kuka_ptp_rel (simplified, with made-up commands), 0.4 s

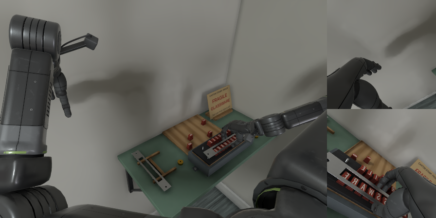R joints 33 75 -73 130 1 -55 85, 369 -291 85, 19 -2 -98, 98 -1 19, 32, tips 16 24 125, 24 71 125, 7 71 125, -10 43 56, -22 42 51. L joints 75 39 -34 91 51 -103 27, 555 287 414, 0 0 -100, -100 0 0, 96, tips 15 12 123, 21 -106 124, 4 -106 125, -13 -107 122, -28 -104 102. Torso joints 352. Base. Camera 18 349 704, 66 -51 -56, -61 -79 0

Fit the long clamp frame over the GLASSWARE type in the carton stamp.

R: PTP_REL {A1 3.91, A2 -1.13, A3 0.44, A4 -1.60, A5 12.15, A6 -1.07, A7 -7.64}
R: GRIP(17.4)
R: SET_thumb({thumb_x -1.0, thumb_y -0.9, thumb_z 0.0})
